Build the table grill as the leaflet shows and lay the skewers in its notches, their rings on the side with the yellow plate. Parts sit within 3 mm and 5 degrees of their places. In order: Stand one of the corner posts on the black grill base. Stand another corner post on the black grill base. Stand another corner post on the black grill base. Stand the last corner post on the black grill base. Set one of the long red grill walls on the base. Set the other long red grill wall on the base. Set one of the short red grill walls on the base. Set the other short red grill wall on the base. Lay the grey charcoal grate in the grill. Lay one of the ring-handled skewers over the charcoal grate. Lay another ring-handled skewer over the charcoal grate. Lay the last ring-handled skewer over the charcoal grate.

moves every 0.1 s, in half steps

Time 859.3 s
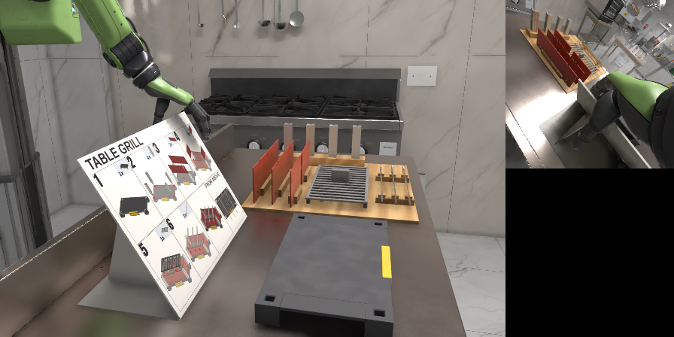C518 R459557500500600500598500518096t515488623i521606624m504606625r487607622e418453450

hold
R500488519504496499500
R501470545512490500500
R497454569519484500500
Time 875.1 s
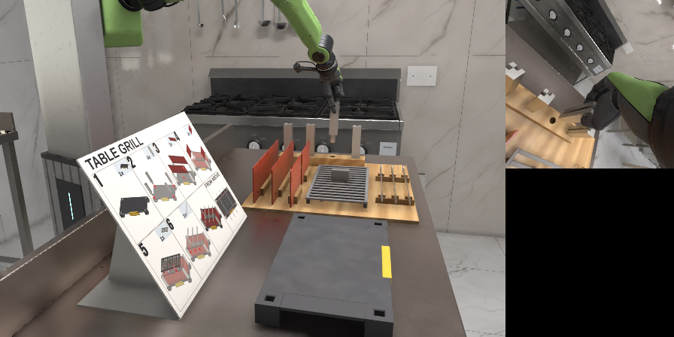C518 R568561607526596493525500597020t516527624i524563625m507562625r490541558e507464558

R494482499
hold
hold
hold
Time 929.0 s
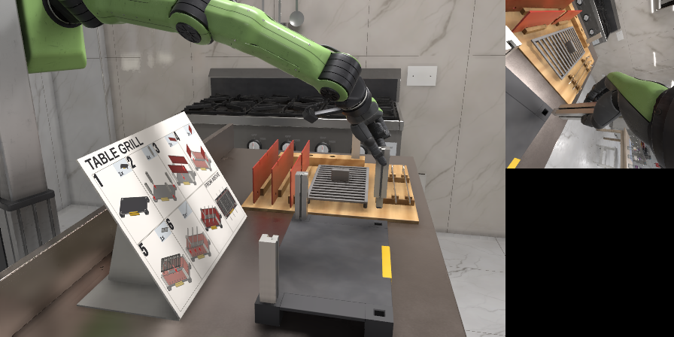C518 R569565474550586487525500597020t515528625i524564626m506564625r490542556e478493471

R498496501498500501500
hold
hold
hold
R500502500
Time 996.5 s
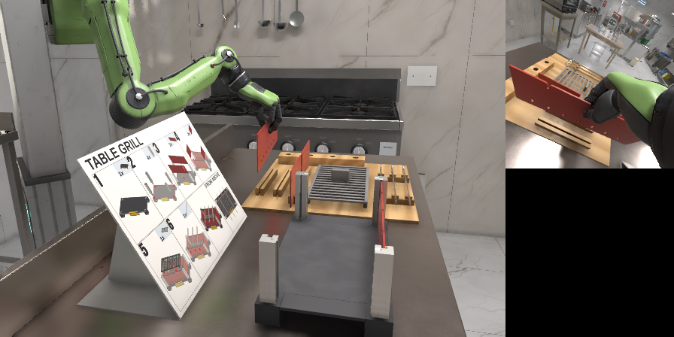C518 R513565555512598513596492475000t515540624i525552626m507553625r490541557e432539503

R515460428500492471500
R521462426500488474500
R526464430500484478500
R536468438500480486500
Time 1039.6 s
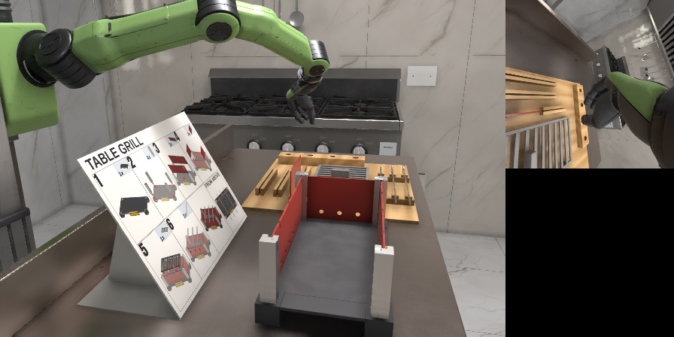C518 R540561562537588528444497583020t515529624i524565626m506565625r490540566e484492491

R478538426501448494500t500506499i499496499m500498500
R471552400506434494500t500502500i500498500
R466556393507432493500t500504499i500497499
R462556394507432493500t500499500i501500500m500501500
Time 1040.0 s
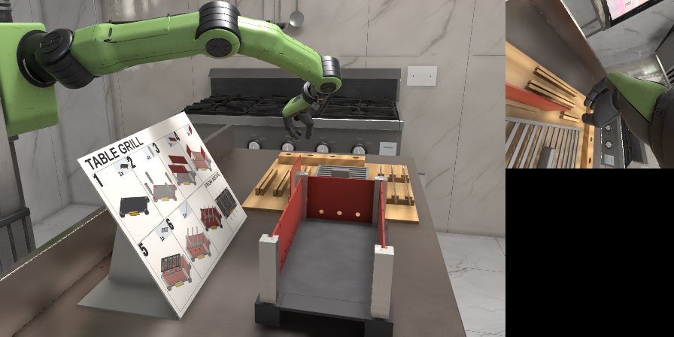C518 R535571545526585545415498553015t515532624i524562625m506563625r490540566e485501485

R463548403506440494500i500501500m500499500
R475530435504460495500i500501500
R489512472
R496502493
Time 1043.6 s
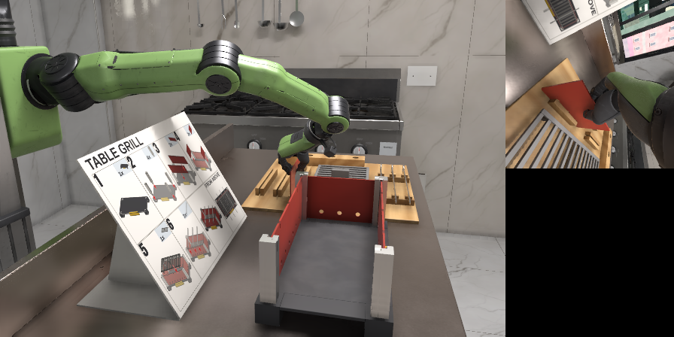C518 R529590531514583554403500525000t515540624i524552625m506553625r490540560e486519484

Rt503518493r500501498
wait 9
R500496500
R500486500e500486500
R500468500e500470500
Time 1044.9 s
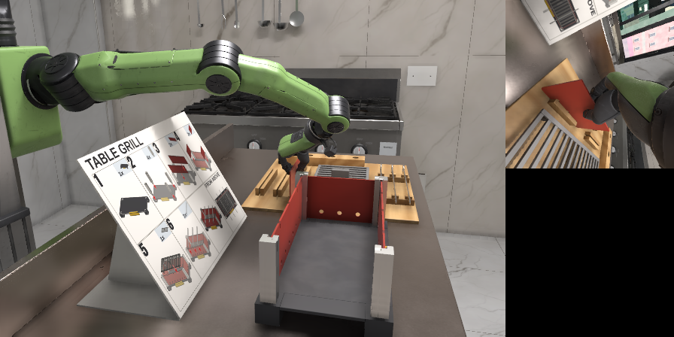C518 R529589531513583554403499525000t516540624i524553625m506552625r490541558e486518484

R498450501e500456500
R497440499e501452502
R497442499e501452502
R497452499e500454500
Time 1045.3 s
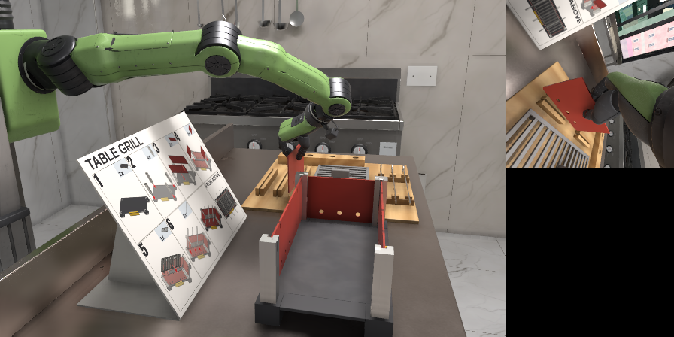C518 R529580531513583554403499525000t516540624i524553625m506552625r490541558e486508484

R497468499e499460498
R497484499
hold
R500498500
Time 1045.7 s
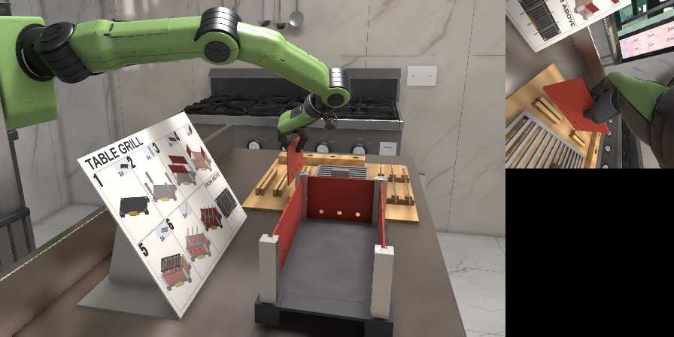C518 R529575531513583554403499525000t516540624i524553625m506552625r490541558e486503484

hold
hold
R504490509500506500500
R511482524500514500500
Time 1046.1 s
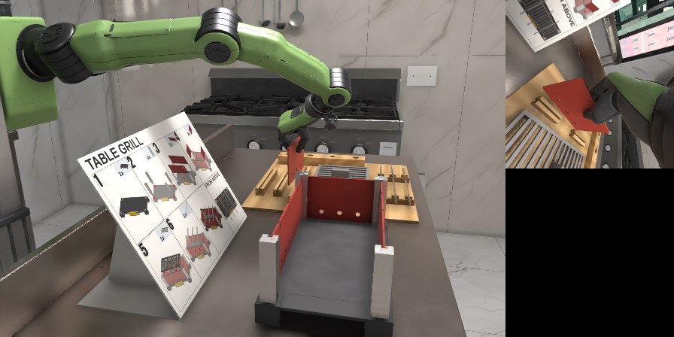C518 R530574532514583554404499527000t516540624i524553625m506552625r490541558e486503484

R521468546500528500500
R530456564498540501500
R539444578498550501500
R542440583500554500500
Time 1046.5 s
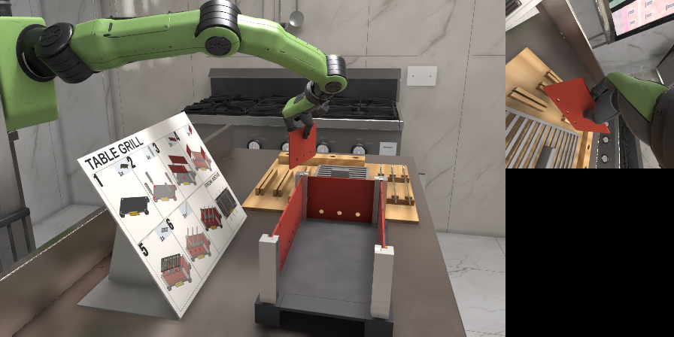C518 R536566544527584547414499551000t516540624i524553625m506552625r490541558e485499485

R539442578500552500500
R531450566500546500500
R522462548502534499500
R515474531502524499500
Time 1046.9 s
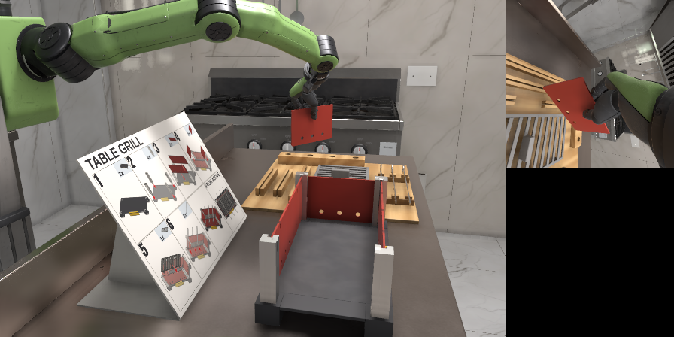C518 R543556557540584536434499575000t516540624i524553625m506552625r490541558e484491488

R507486514
R503494505502504499500
hold
hold
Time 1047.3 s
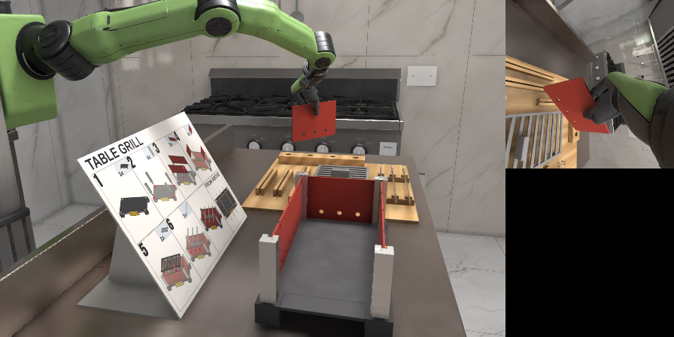C518 R544555559542584534439498579000t516540624i524553625m506552625r490541558e484490489

R498496501
hold
hold
hold
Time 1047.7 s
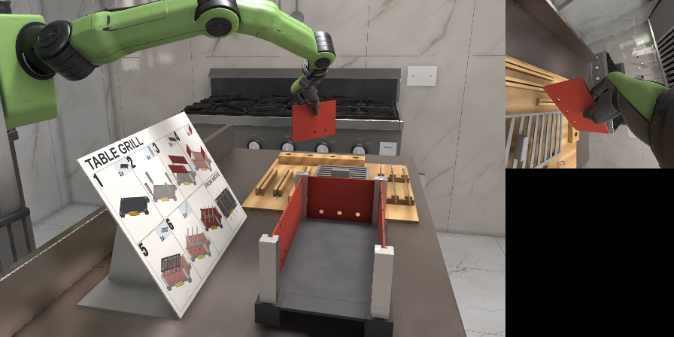C518 R544555559542584535438498579000t516540624i524553625m506552625r490541558e484490489

B500500498
B500500490
R497496499 B500500479
R499496496500502500500 B500500466
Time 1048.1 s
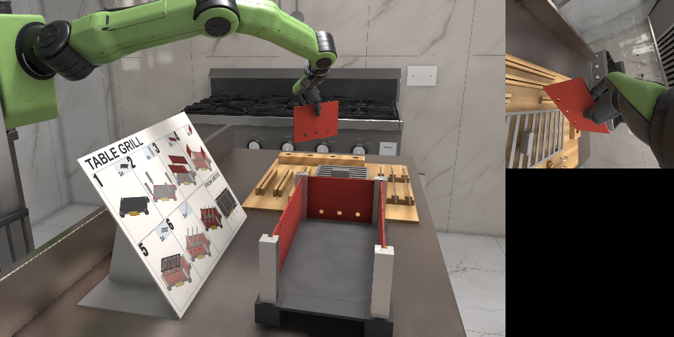C518 R545555556543584534440499580000t516540624i524553625m506552625r490541558e484490485

B500500456
R499498496 B500500447
R498500497 B500500439
B500500431
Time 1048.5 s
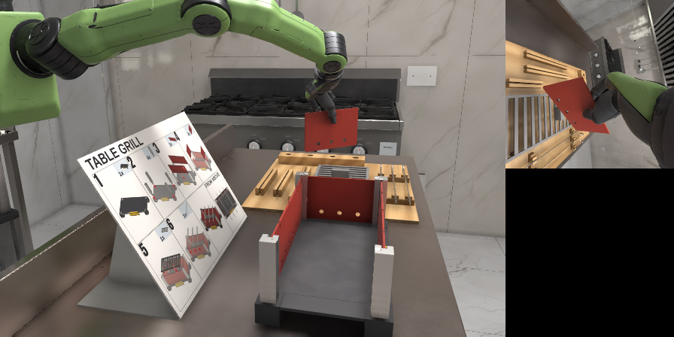C518 R552555525548584526454499589000t517540624i524553625m506552625r490541558e481489466

R499496498 B500500426
B500500422
R499496498 B500500419
B500500417
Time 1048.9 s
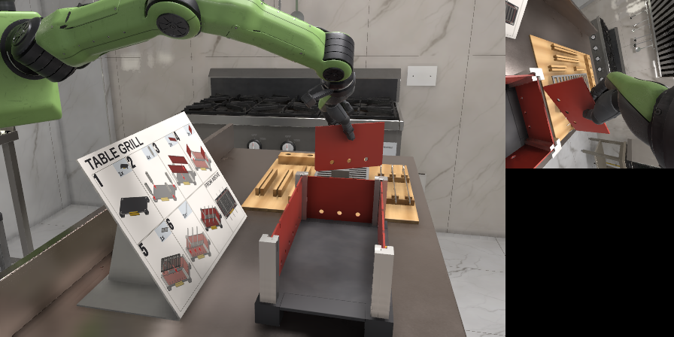C518 R553555480552584515475498597000t517540624i524553625m506552625r490541558e470489439

B500500418
B500500421
B500500425
B500500430
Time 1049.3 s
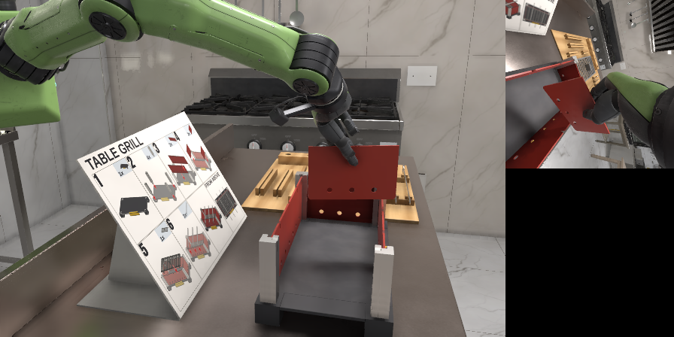C518 R545555440554584504495498600000t517540624i524553625m506552625r490541558e454489414

B500500437
R499496503 B500500446
R501496504 B500500455
B500500466
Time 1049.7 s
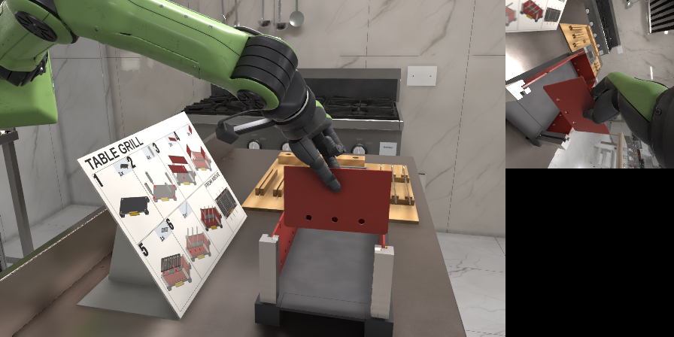C518 R531555405554584494514498599000t517540624i524553625m506552625r490541558e439489399

R501498504 B500500477
R501498504 B500500488
R502498506
hold
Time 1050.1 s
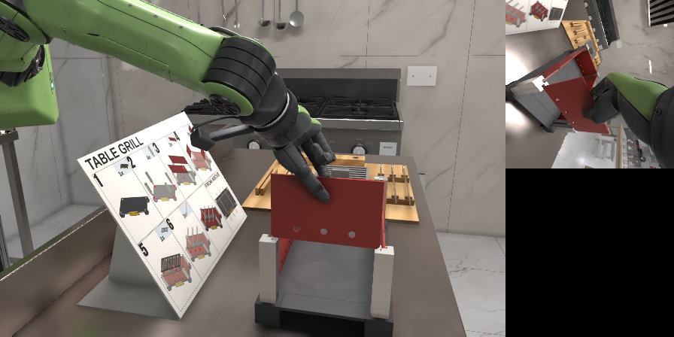C518 R527555397554584491519498598000t517540624i524553625m506552625r490541558e434489396

hold
hold
hold
R501492504
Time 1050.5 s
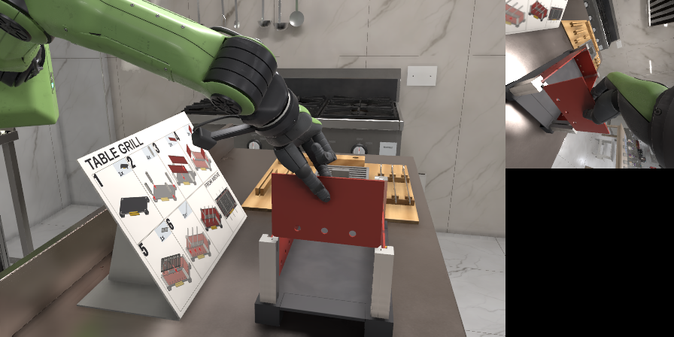C518 R527555398554584491519499598000t517540624i524553625m506552625r490541558e434489396

R501486509500498500500
R502482511500496500500
R501482509
R502486506
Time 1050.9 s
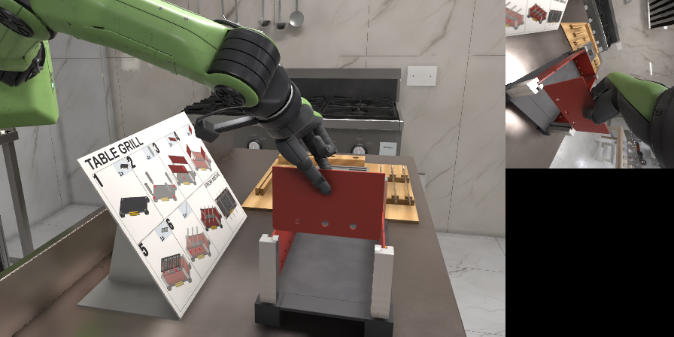C518 R527552400554584492517498599000t517540624i524553625m506552625r490541558e435488396

hold
hold
R498496501
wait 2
R498498501
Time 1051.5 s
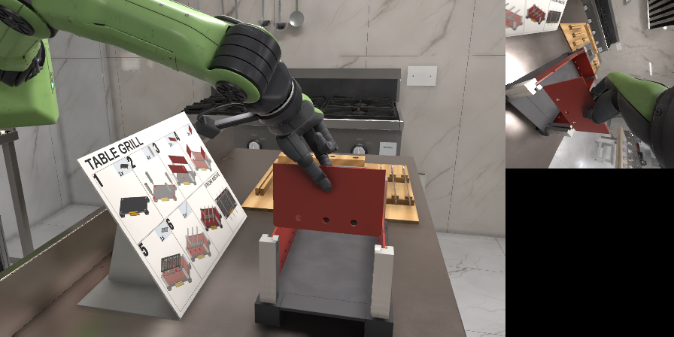C518 R527552400554584492517498599000t517540624i524553625m506552625r490541558e435487397

R498508501e501510502
R498524501e501524502
R498536501e501536502
R500538500e501538502
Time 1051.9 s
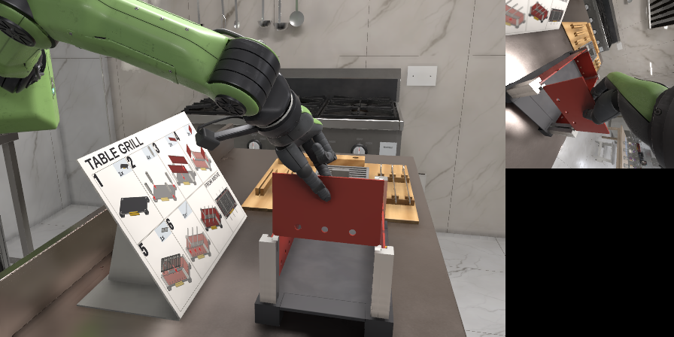C518 R527557400554584492517498599000t517540624i524553625m506552625r490541558e435492397

R501526502e502534503
R501510502
R499498503499498498500
hold
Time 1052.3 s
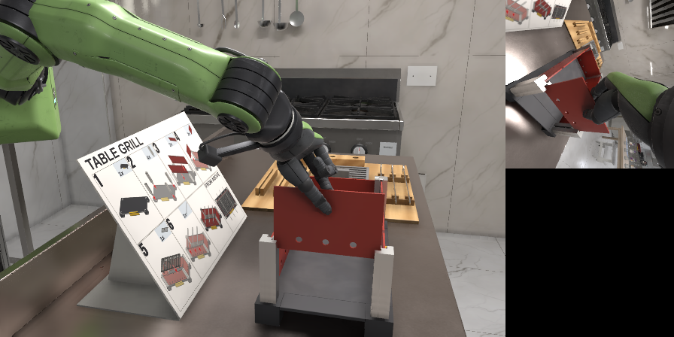C518 R528560400554584492517498599000t516540624i524553625m506552625r490541558e435496397

R498498501500500500500
hold
hold
R498506501e501510502
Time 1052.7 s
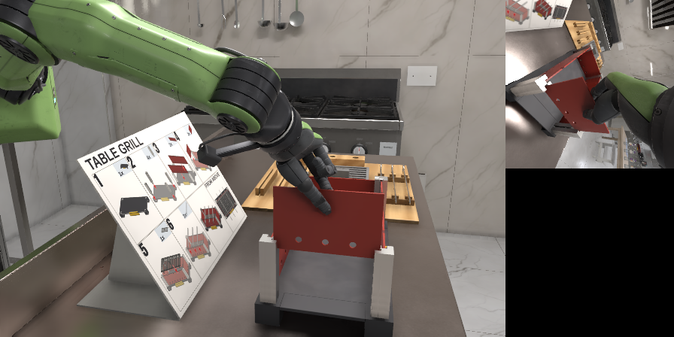C518 R528560400554584492516499599000t517540624i524553625m506552625r490541558e435496397

R498522501e501526502
R498540501e501540502
R500550500e500546500
R500552500e500546500
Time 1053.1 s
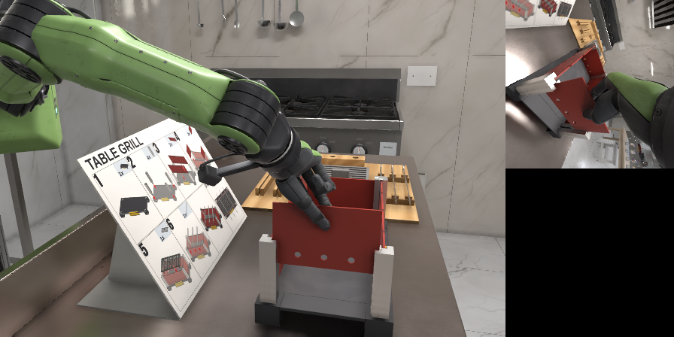C518 R527568400554584492516499599000t516540624i524553625m506552625r490541558e435503397

R501546502e500546500
R499542503e501544502
R501542502e501544502
R500542500e501544502
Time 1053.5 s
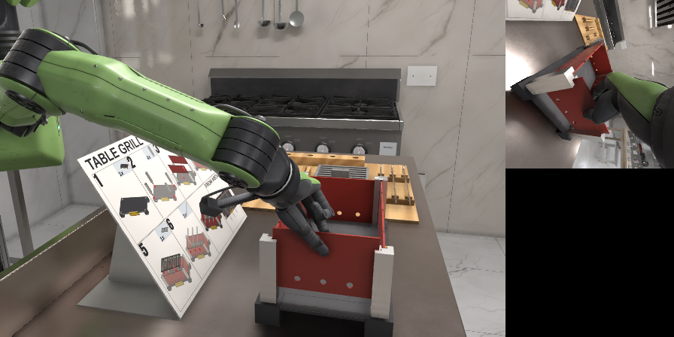C518 R527577400554584492517499599000t517540624i524553625m506552625r490541558e435514396

R500534500e502540503
R501516502e502526503
hold
R498500501
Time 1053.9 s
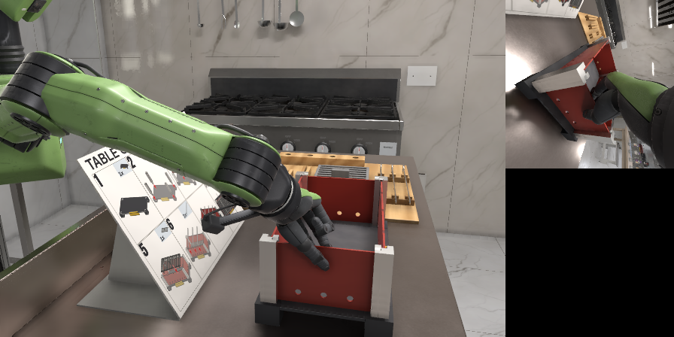C518 R528583400554584492516499599000t516540624i524553625m506552625r490541558e435519397

R498500501
hold
Rt502517494
R498502501t501508497i499496498m500496498
Rt500500499i500501500m500501500
Rt500499500i500502500m500502500
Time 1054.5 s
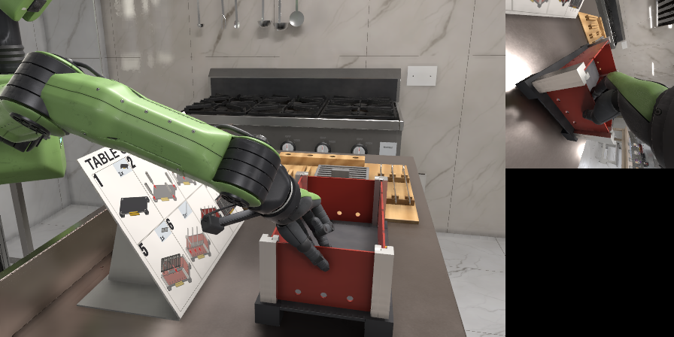C518 R527583400554584492516499599000t516538624i524553625m506552625r490541558e435519397

Rt500498500i500503500m500503500
Rt500497500i500504500m500504500
Rt500491500i500509500m500510500r500500502
Rm500509500r500499505
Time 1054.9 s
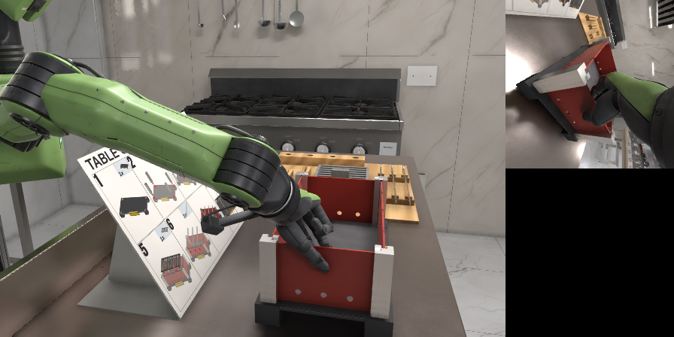C518 R527584400554584492516499599009t516534624i524559625m506558625r490541558e435519397

Rt499495500r500499506
Rr500500505
Ri499501500m501501500r500500503
hold
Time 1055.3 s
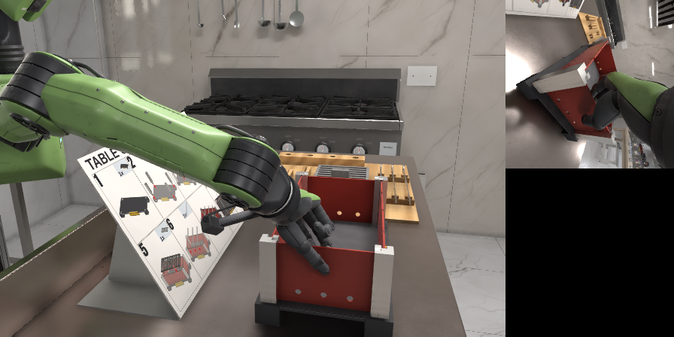C518 R527584400554584492516499599020t515529624i524564625m506564625r490540565e435519397

Rr500500501
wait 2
R501498502
R501488502e501488502
R500474500e501472502
R498458501e501460502
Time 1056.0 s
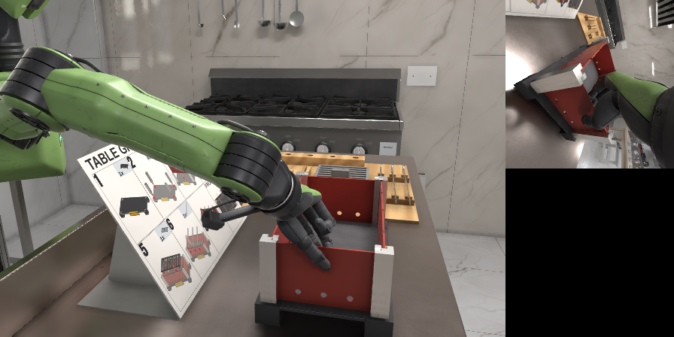C518 R528581400554584492516499599020t515529624i523564625m507564625r490540566e435517397

R498448501e501452502
R498442501e501450502
R498446501e501452502
R498452501e501454502
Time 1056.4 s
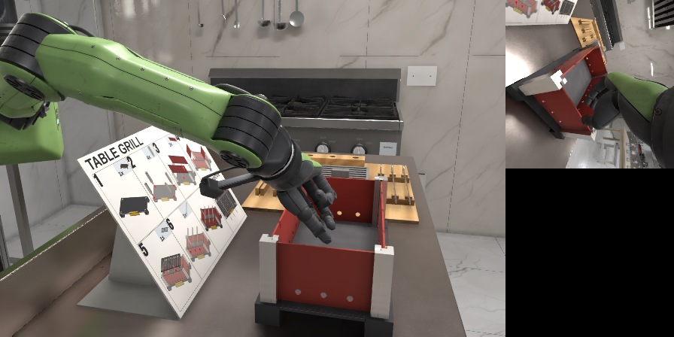C518 R528570400554584493516498599020t515529624i523564625m507564625r490540566e435506397

R498454501e501454502
R498460501e500456500
R498474501e500466500
hold
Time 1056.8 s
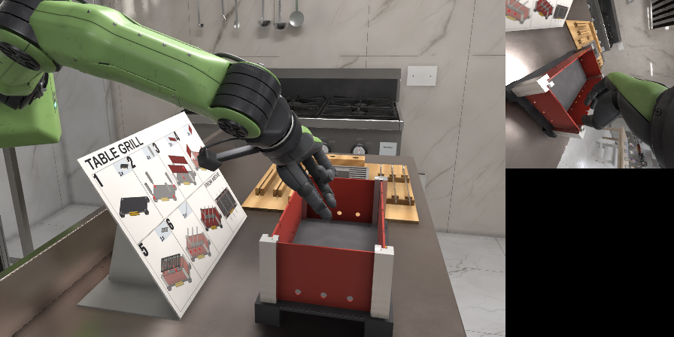C518 R527562400554584492516499599020t515529624i523564625m507564625r490540566e435497397

hold
hold
hold
hold
